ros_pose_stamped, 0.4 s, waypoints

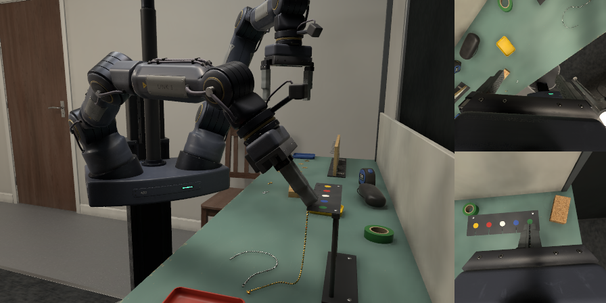R 749 78 166, 43 44 -79, 71 -70 0, 2. L 457 236 323, 0 0 -100, 0 -100 0, 110. Camera 1156 -255 328, -89 42 -17, 42 91 0
right_pose: {position: {x: 0.7486, y: 0.0781, z: 0.1660}, orientation: {x: -0.872, y: -0.365, z: -0.299, w: 0.126}}
right_gripper: {position: 0.0016}
left_pose: {position: {x: 0.4573, y: 0.2356, z: 0.3228}, orientation: {x: 1.000, y: 0.000, z: -0.001, w: 0.000}}
left_gripper: {position: 0.1100}

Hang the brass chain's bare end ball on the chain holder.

right_pose: {position: {x: 0.7537, y: 0.0834, z: 0.1664}, orientation: {x: -0.872, y: -0.365, z: -0.300, w: 0.126}}
right_gripper: {position: 0.0035}
left_pose: {position: {x: 0.4570, y: 0.2354, z: 0.3229}, orientation: {x: 1.000, y: 0.000, z: -0.001, w: 0.000}}
